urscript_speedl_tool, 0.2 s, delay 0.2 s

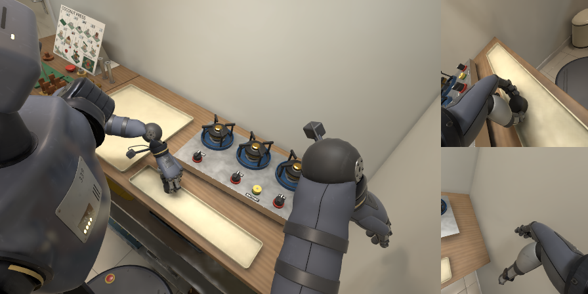R 270 439 243, 0 100 0, 100 0 6, 96, tips 15 -12 123, 21 106 124, 4 106 125, -13 107 122, -28 104 102. L -127 840 608, 0 100 0, -70 0 71, 39, tips 15 -18 125, 24 -71 126, 7 -72 126, -10 -40 66, -21 -39 60. Base. Camera 871, 6 71 70, 100 -9 0

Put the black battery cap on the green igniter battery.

speedl(in_tool([0.000, 0.000, 0.000, 0.00, 0.00, 0.00]), a=5) # right
rq_move(0) # right
set_thumb([0.000, 0.000, 0.000]) # right
set_index([0.000, 0.000, 0.000]) # right
set_middle([0.000, 0.000, 0.000]) # right
set_ring([0.000, 0.000, 0.000]) # right
set_little([0.000, 0.000, 0.000]) # right
speedl(in_tool([0.000, 0.000, 0.000, 0.00, 0.00, 0.00]), a=5) # left
rq_move(200) # left
set_thumb([0.009, -0.080, -0.023]) # left
set_index([-0.009, 0.036, -0.014]) # left
set_middle([-0.005, 0.038, -0.013]) # left
set_ring([0.000, -0.001, -0.015]) # left
set_little([0.004, 0.000, -0.012]) # left
set_base([0.000, 0.000, 0.00])
